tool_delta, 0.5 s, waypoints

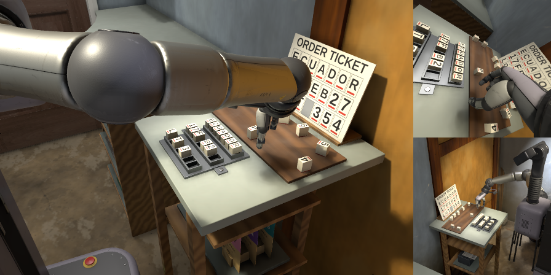R 103 393 587, -12 99 2, 14 0 99, 22, tips 12 16 105, 13 63 105, 5 37 62, -8 34 55. Base. Camera 1261, -1 55 83, 100 2 0

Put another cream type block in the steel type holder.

R411477502485505607501t500500500i500499500m500500500r500500500 B500500500
